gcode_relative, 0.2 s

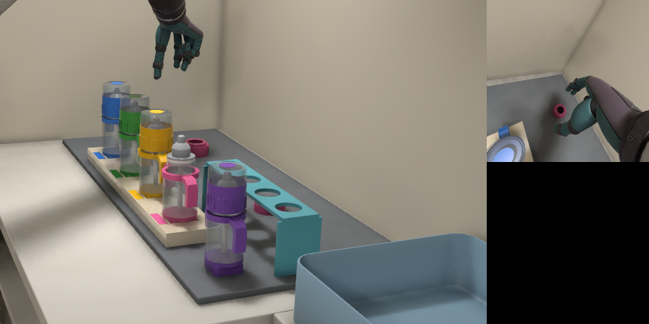R 665 233 1008, -6 16 -99, 75 65 6, 80, tips 15 0 124, 24 94 125, 6 94 125, -10 41 65, -22 39 58. Base. Camera 102 -1340 1315, 41 87 -29, 91 -41 4

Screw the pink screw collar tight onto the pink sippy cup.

G91 G1 X31.6 Y7.2 Z-34.0 A-2.6 B-1.1 C-0.3 S79.6
M100 (ring) 0.0 -1.1 0.9
